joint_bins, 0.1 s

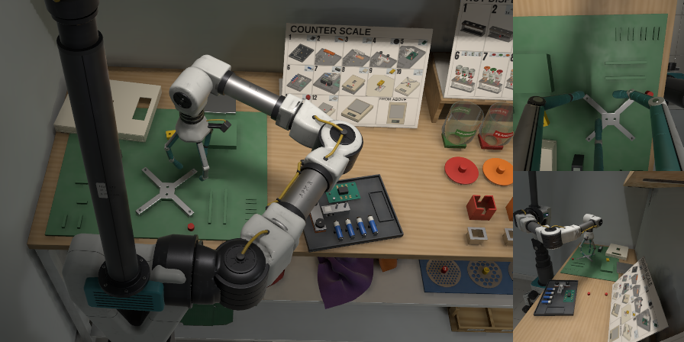R joints 94 35 -83 102 -92 96 95, 501 -63 871, 0 0 -100, -88 48 0, 65, tips 0 -39 200, 34 19 200, -34 20 199. Torso joints 256. Base. Camera -441 -217 2161, 59 -1 -81, 5 -100 5

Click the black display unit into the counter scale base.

129 112 127 115 127 129 121 96 128 128 128 128 128 128 128 128 128 128 128 128 128
